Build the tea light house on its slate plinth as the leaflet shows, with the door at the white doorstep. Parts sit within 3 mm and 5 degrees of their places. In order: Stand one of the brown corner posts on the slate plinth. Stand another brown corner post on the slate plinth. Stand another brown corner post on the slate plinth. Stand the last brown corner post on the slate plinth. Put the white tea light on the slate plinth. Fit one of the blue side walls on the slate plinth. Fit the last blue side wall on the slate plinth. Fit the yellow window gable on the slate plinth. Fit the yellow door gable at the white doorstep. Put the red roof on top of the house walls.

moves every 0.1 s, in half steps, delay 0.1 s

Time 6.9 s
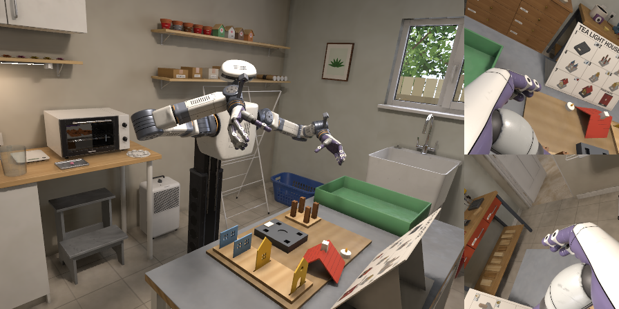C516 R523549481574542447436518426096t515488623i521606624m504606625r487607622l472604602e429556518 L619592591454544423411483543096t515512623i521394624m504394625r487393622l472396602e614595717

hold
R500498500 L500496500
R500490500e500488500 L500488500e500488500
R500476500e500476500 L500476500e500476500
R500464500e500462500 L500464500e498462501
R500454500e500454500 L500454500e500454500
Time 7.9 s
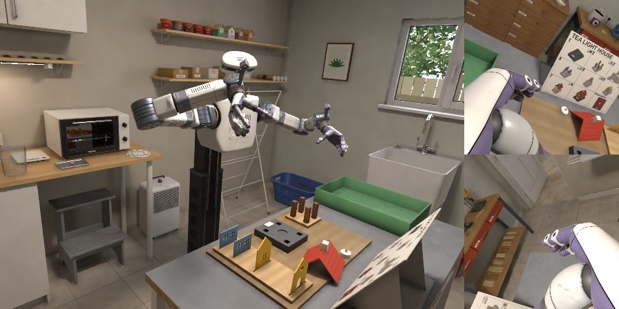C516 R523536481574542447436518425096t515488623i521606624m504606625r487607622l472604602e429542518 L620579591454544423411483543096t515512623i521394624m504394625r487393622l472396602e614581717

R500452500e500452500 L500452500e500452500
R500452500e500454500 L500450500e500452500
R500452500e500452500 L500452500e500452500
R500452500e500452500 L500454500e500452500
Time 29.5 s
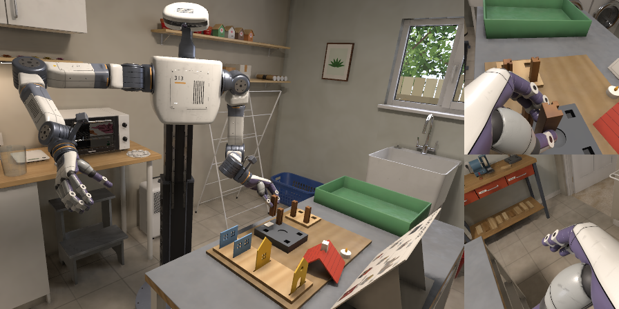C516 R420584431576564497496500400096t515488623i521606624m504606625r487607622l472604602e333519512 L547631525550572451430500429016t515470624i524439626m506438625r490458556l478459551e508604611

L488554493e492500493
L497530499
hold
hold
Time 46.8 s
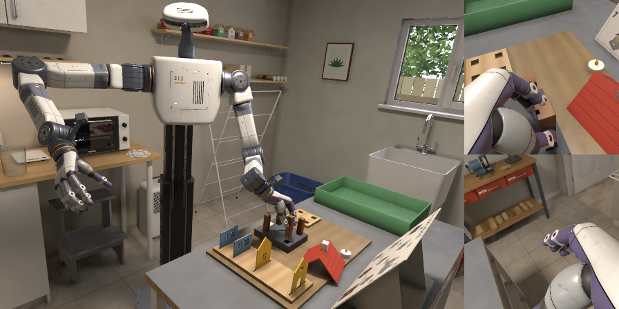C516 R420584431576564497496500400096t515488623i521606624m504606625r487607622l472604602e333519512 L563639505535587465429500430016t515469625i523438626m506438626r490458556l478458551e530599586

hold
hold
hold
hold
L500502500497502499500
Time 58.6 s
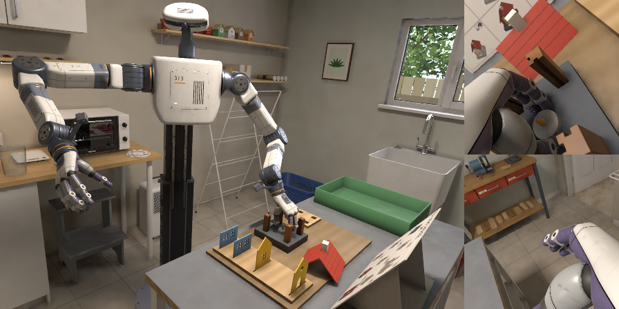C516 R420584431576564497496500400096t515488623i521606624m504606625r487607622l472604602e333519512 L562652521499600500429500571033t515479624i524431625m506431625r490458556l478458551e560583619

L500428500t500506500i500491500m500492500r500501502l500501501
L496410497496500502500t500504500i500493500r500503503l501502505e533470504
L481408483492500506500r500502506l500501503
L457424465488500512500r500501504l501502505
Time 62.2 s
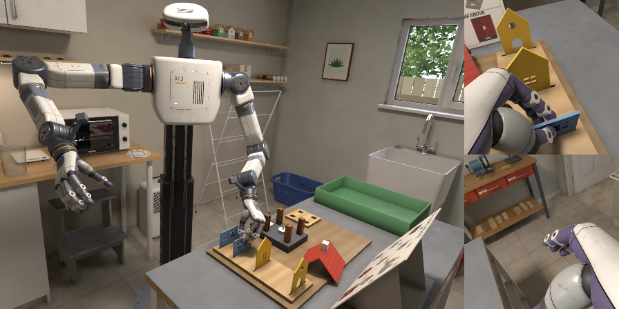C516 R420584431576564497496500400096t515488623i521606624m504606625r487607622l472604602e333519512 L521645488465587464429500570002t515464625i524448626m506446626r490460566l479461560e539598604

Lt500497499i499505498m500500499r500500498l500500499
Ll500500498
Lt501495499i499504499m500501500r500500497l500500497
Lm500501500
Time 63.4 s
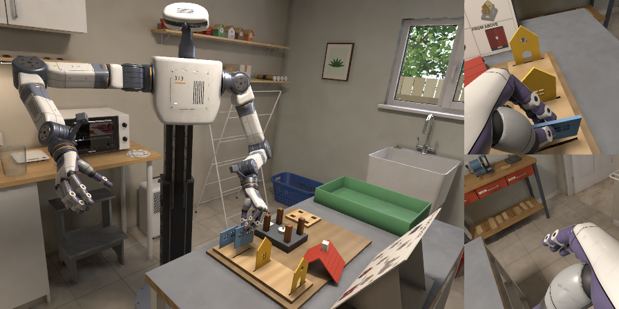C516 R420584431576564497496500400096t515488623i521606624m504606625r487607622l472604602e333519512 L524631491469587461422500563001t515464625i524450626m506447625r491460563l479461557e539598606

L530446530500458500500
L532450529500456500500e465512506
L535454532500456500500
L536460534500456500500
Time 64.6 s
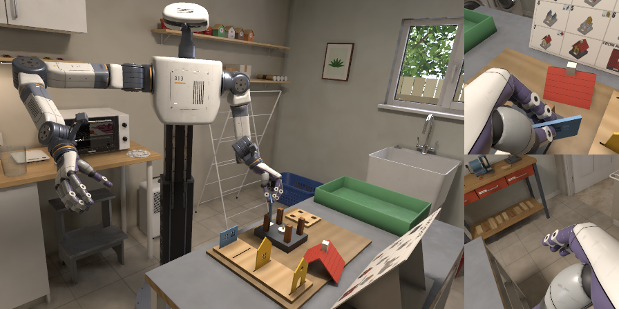C516 R420583431576564497496500400096t515488623i521606624m504606625r487607622l472604602e333519512 L548615511508586450401500483001t515464625i524450626m506447625r490459562l478461557e522603609

L550502544502456499500
L550500543502456499500
L550500543500456500500e487502486
L551500542500456500500e493502486
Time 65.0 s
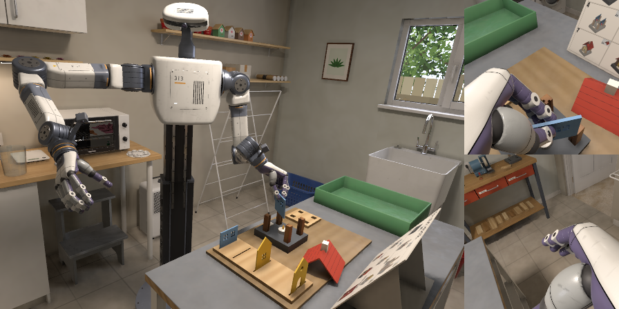C516 R420584431576564497496500400096t515488623i521606624m504606625r487607622l472604602e333519512 L557615519522587455410500456001t515464625i524450626m506447625r490459562l478461557e518603607

L552500544500456500500e494502483
L549502541500458500500e493502481
L541514534502464499500
L530524525502474499500
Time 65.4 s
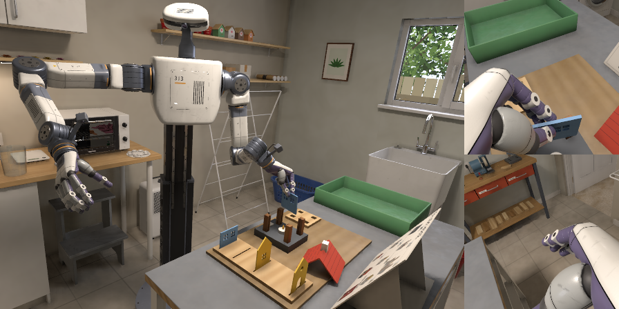C516 R420584431576564497496500400096t515488623i521606624m504606625r487607622l472604602e333519512 L567616527533587462425500434001t515464625i524450626m506447625r490459562l478461557e517604605

L518522514502484499500
L507510505500494500500
hold
hold
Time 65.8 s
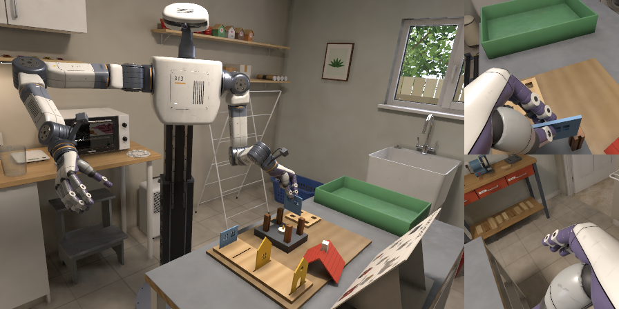C516 R420584431576564497496500400096t515488623i521606624m504606625r487607622l472604602e333519512 L569618529535587465430500429001t515464625i524450626m506447625r490459562l478461557e516604604

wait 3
L499498498
hold
hold
L500500500
hold
L500500500500498500500
L501502502498486505500
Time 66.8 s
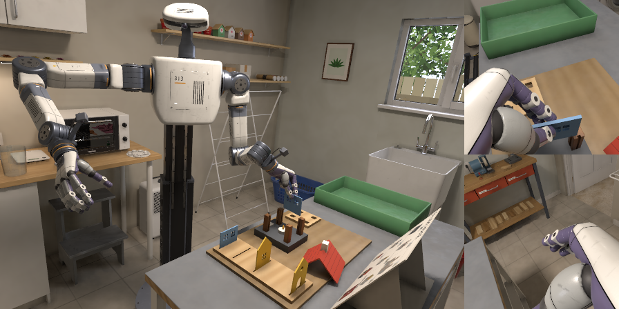C516 R420584431576564497496500400096t515488623i521606624m504606625r487607622l472604602e333519512 L569618529535587465429500429001t515464625i524450626m506447625r490459562l478461557e516604604

L501502502496476511500
L501502502496476511500
L501502502497484508500
L501504502499492503500
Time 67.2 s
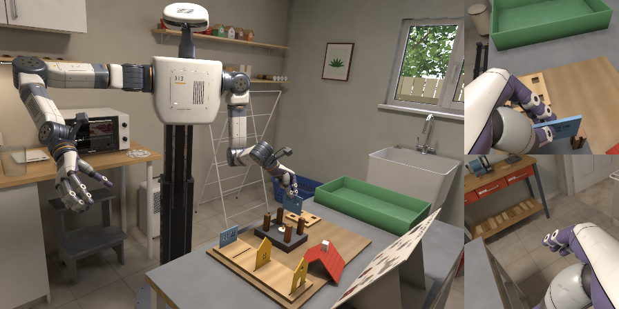C516 R420584431576564497496500400096t515488623i521606624m504606625r487607622l472604602e333519512 L569619529535588468439495421001t515464625i524450626m506447625r490459562l478461557e514604599

L501508502
L500510500
L500512500
L500512500
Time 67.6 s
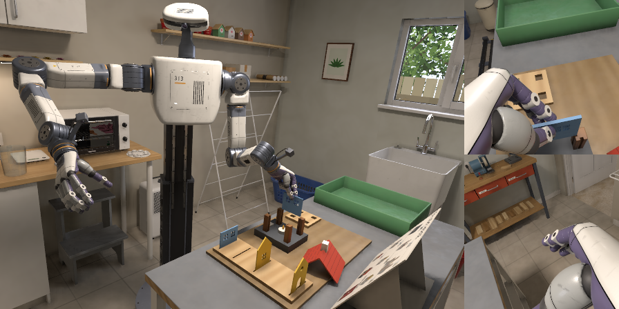C516 R420583431576564497496500400096t515488623i521606624m504606625r487607622l472604602e333519512 L569620530535588468441494420001t515464625i524450626m506447625r490459562l478461557e513604599

L500510500
L500506500
hold
hold
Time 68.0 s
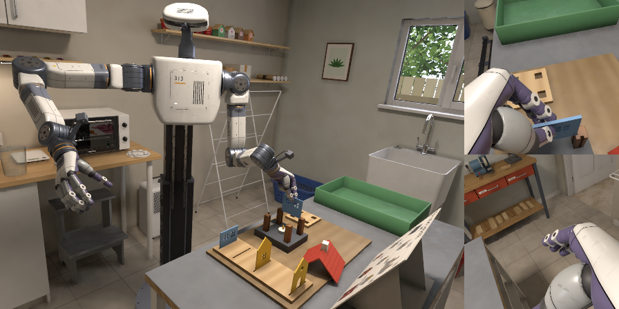C516 R420584431576564497496500400096t515488623i521606624m504606625r487607622l472604602e333519512 L569622530535588468441494420001t515464625i524450626m506447625r490459562l478461557e513604599

hold
L500516500t501491497i499504499m500504498r500500499l501499499
L500532500t502489497m500505498r500500497l501499498e501500511
L500548500i499505499l501499498
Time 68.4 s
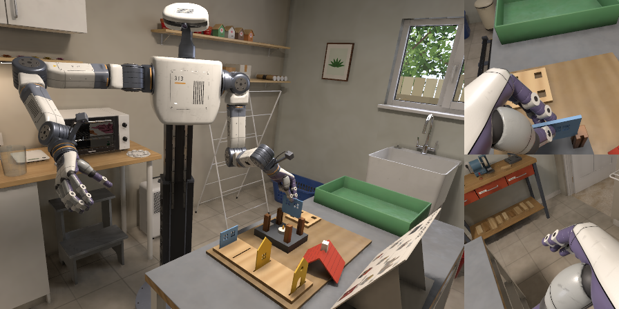C516 R420584431576564497496500400096t515488623i521606624m504606625r487607622l472604602e333519512 L569624530535588468441494420000t515464624i524450626m507447625r490459561l479460556e512604600

L500552500r500499497l500499498
L500554500498500501500r500499497l500500498
L501552502
L501540502r500499498l500499498
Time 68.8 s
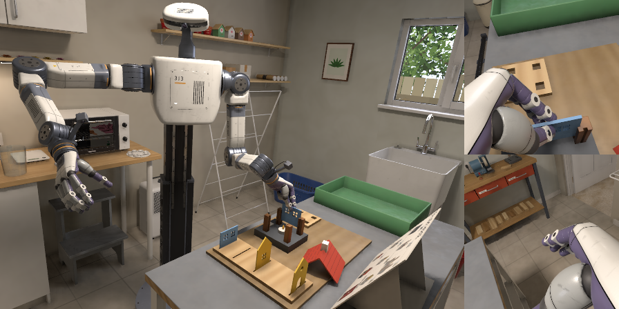C516 R420584431576564497496500400096t515488623i521606624m504606625r487607622l472604602e333519512 L569634530535588468441494420000t515464625i524451625m507447625r490458558l478460553e511604602

L500528500
L500514500
L500506500
hold
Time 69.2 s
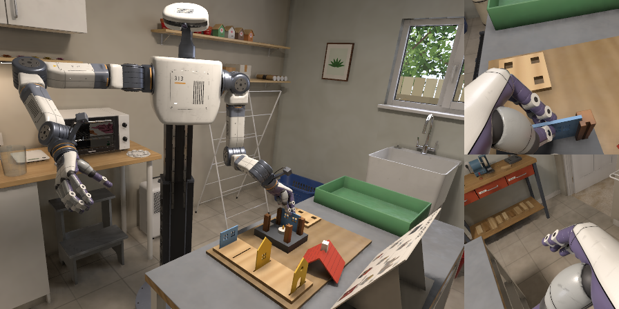C516 R420584431576564497496500400096t515488623i521606624m504606625r487607622l472604602e333519512 L570638530535588468441494420000t515464625i524451625m507447625r490457557l478458552e510604602

hold
L500500500t501495499i499502500m499502499
L498496501t499500500i500499500m500501500
L492478506t500502500i500498501m500498500
L481460511500504500500t500504500i500496501m500496500e501500515
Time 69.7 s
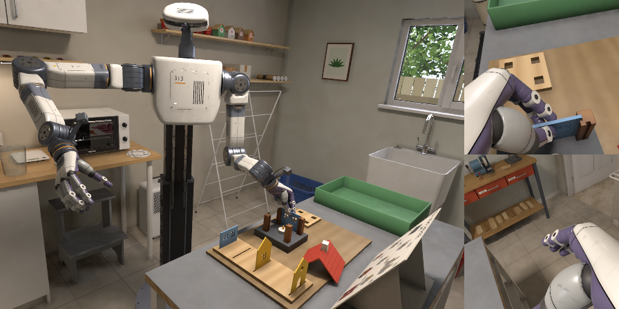C516 R420584431576564497496500400096t515488623i521606624m504606625r487607622l472604602e333519512 L569637530535588468441494420003t515465625i525449626m507446625r490457557l478458552e510604603

L467452505500516500500t501509499i500488500m500490499r500501502l500501501
L455460495500530500500t500506500i500490500m500492500r500501504l501502503
L447472483501540497500t500501500i500491500l500501502
L447480477501542497500t500501500i499493500m500495501r500503504l501501505
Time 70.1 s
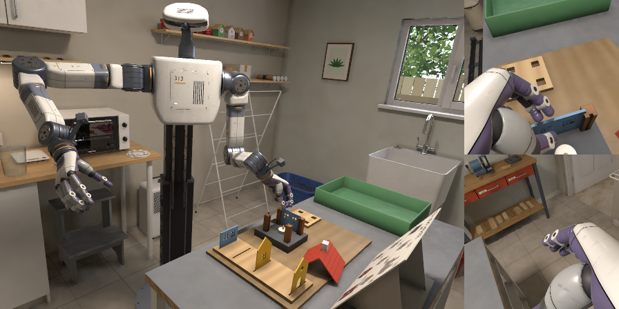C516 R420583431576564497496500400096t515488623i521606624m504606625r487607622l472604602e333519512 L561629530530588463429494430019t515472625i525438626m506438625r490459560l478460554e510604608

L447486473501544497500i499496499m500496500r500502504e513496531
L450488471499544498500l501501504e535494532
L448490472499546498500r500500502l500500502e553490532
L449494473500544500500r500500502e548490526
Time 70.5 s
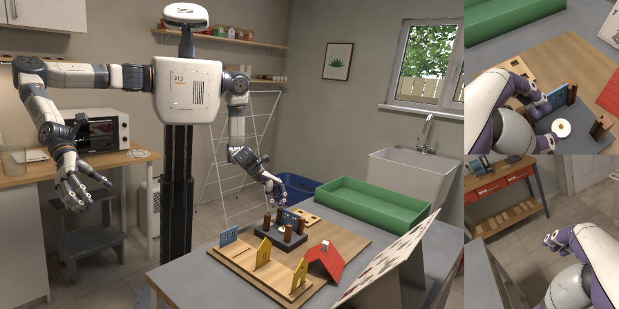C516 R420584431576564497496500400096t515488623i521606624m504606625r487607622l472604602e333519512 L551626524520588456412496453024t515473625i524434625m507434625r490461564l479461559e515603614

L447496473500546500500r500499501l500500501e535492521
L447500473499546498500t500503500i500497500m500497500r500499501e525494519
L446498471499546498500e524494517
L446500471499544498500t500503500i500497500e526492512
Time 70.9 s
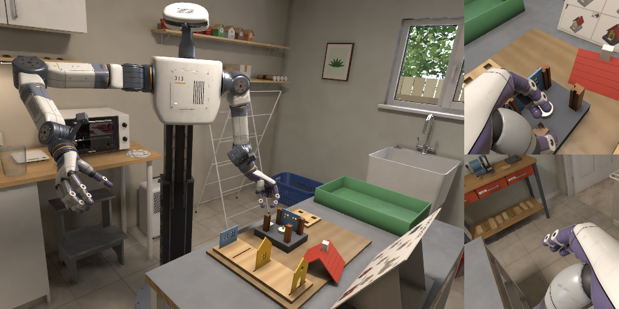C516 R420584431576564497496500400096t515488623i521606624m504606625r487607622l472604602e333519512 L541626519507588452402497480028t515475625i524432625m507431625r490460566l479461560e521602617

L449500469497544499500
L450504471497544499500
L450506471497546499500
L448510472500546500500
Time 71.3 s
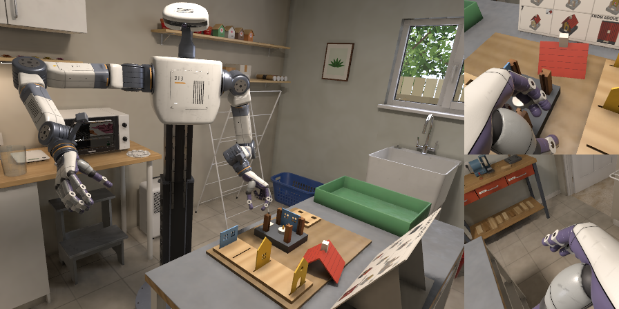C516 R420584431576564497496500400096t515488623i521606624m504606625r487607622l472604602e333519512 L531627513494587451400498509031t515476625i524430625m507431625r490460566l479461560e526600619

L450514471500544500500
L451516473499544498500e539492492
L454520473497544499500
L454522473497546499500t500503500i500498500m500497500
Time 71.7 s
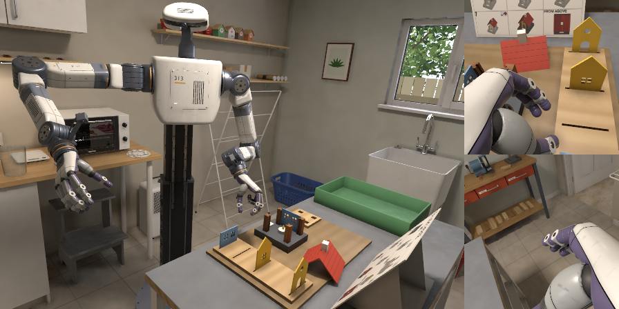C516 R420584431576564497496500400096t515488623i521606624m504606625r487607622l472604602e333519512 L521630508481587455407499537031t515476625i524430625m507431625r490460566l479461560e532599618

L456526473498546501500
L456530473499544498500t500502500i500498500
L458532474497542499500
L462530476497538499500
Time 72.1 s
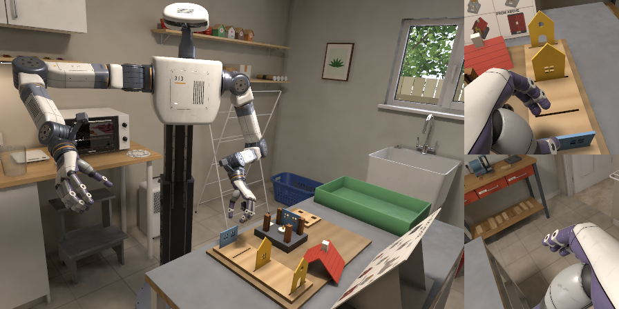C516 R420583431576564497496500400096t515488623i521606624m504606625r487607622l472604602e333519512 L512635503469587461421500562036t515479625i524428625m507428625r490460566l479461560e538597614

L475520485498526501500
hold
hold
hold
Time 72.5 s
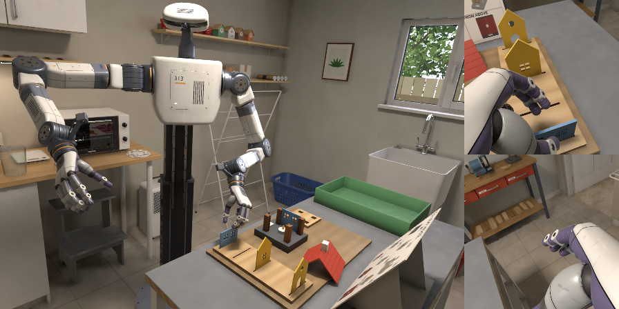C516 R420584431576564497496500400096t515488623i521606624m504606625r487607622l472604602e333519512 L509638501465587464429500570036t515479625i524428625m507428625r490460566l479461560e541597613

L500500500
L500508500
L499526498e501500497
L500538500t500494500i500511500m500511500e497500499
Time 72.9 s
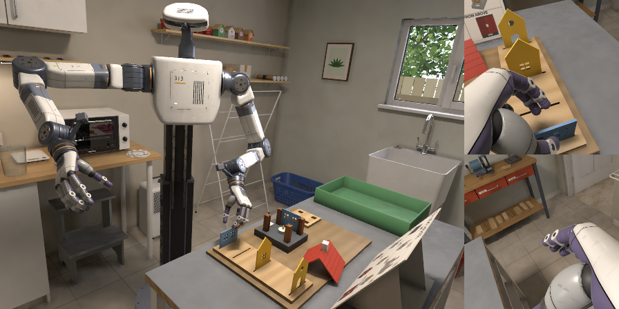C516 R420584431576564497496500400096t515488623i521606624m504606625r487607622l472604602e333519512 L509639501465587464429500570036t515479625i524428625m507428625r490460566l479461560e541597613

L500540500
L500528500t500494500i500505500m500505500
L500516500t500495500i500503500m500502500
Lt500495500
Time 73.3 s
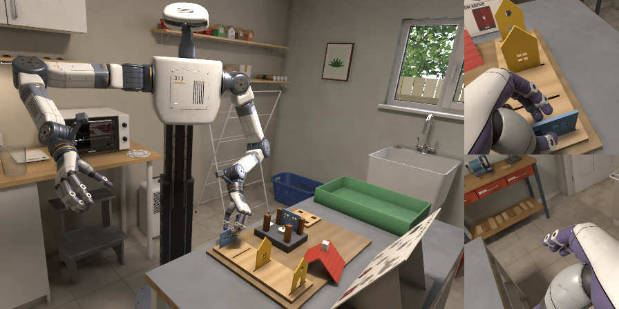C516 R420584431576564497496500400096t515488623i521606624m504606625r487607622l472604602e333519512 L509645501465587464429500570020t515472625i524437625m507437625r490460566l479461560e539597613

Lt500498499
Lt500497499i500502499m500503499r500500499l500500498
Lt500496500i500505500m500505500r500500501l501500500
Lm500505500r500500501
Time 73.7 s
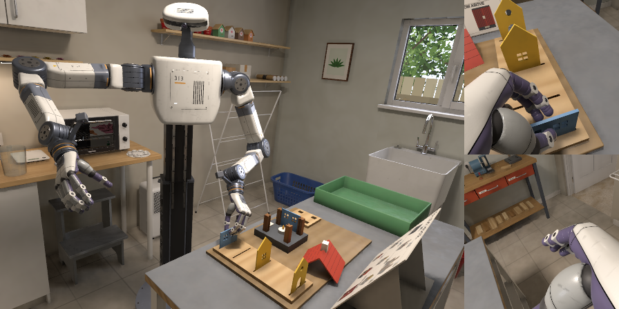C516 R420584431576564497496500400096t515488623i521606624m504606625r487607622l472604602e333519512 L509645501465587464429500570012t515467624i524441625m507441625r490460565l479461559e539597613

Lt500497500i500504500m500504500l500500501
Lt500496500i500506500m500505500
Lt500496500m500505500
Lt500496500i500505500m500505500
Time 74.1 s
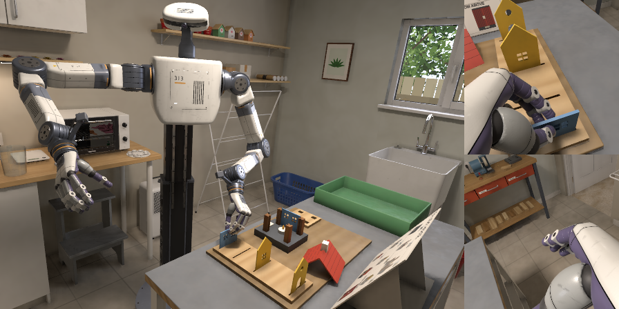C516 R420584431576564497496500400096t515488623i521606624m504606625r487607622l472604602e333519512 L509645501465587464429500570002t515464625i524447626m507446626r490460566l479461560e539597613

Lt500498499i499502499m500501499r500500499
Lt500497499r500500498l500500498
Lr500500497
Ll500499498
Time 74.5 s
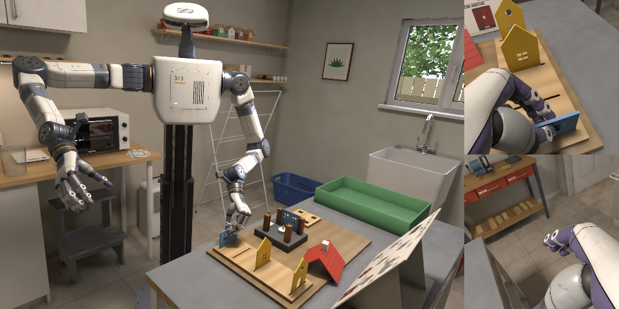C516 R420584431576564497496500400096t515488623i521606624m504606625r487607622l472604602e333519512 L509645501465587464429500570002t515463624i524447626m507446625r490460564l478461558e539597613

Lr500499498
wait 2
L500476500
L501452502
L508436503500492500500
